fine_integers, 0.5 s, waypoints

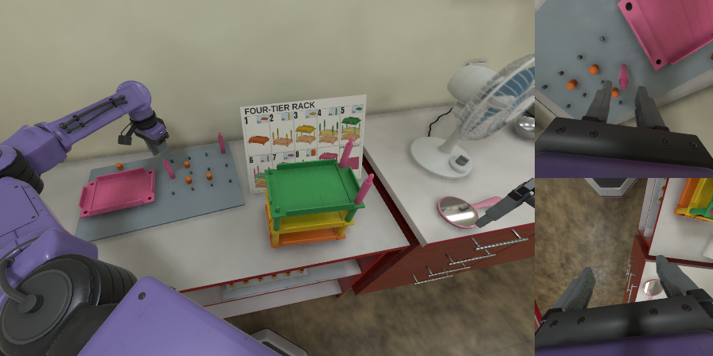R 400 -233 372, 0 0 -100, 56 83 0, 94. L 456 602 136, 0 0 -100, 6 100 0, 38. Base. Head 27 51. Camera 118 34 693, 56 28 -78, 45 -89 0
40032,-23339,37222,-9251,-30004,-18,9400,45620,60177,13589,875,31379,26,3790,0,0,0,4649,8912

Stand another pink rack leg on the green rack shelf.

40048,-23351,37212,-9249,-30003,-19,9400,45647,60178,6538,887,31390,39,3790,4,-4,-3,4645,8912
